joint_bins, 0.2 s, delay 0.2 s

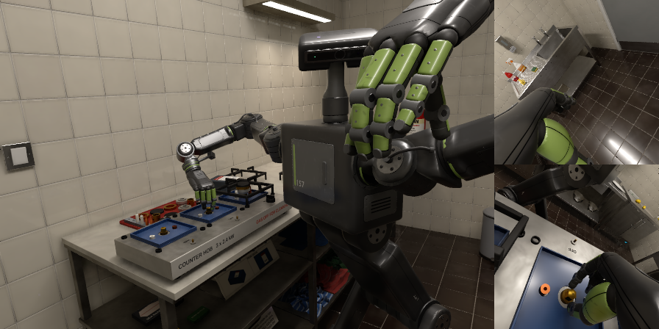R joints 67 107 -81 107 130 -85 -107, 223 -446 956, 0 2 -100, -17 99 2, 9, tips 10 30 125, 22 63 126, 7 45 72, -10 41 63, -22 40 57. L joints 27 115 16 100 115 -90 16, 324 427 1302, 0 0 -100, -100 0 0, 96, tips 15 12 123, 21 -106 124, 4 -106 125, -13 -107 122, -28 -104 102. Torso joints 430. Base. Camera 598 635 1350, -44 -87 -21, -88 46 -6

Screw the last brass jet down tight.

128 128 128 128 128 128 128 0 133 132 128 125 123 127 128 128 128 128 128 128 128 128 128 128 128 128 128 128 128 128 255 128 128 128 128 128 128 128 128 128 128 128 128 128 128 128 128 128 128 128
